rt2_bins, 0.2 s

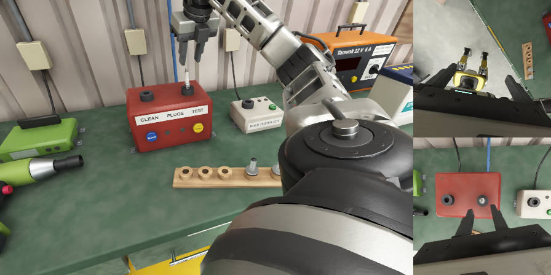R 446 -561 278, 33 -17 -93, -44 -90 1, 38. L 276 -45 432, 0 0 -100, 0 -100 0, 110. Camera 86 -73 460, 42 -67 -61, -85 -53 0

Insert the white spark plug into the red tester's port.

0 120 131 139 128 128 128 167 128 128 128 128 128 128 0
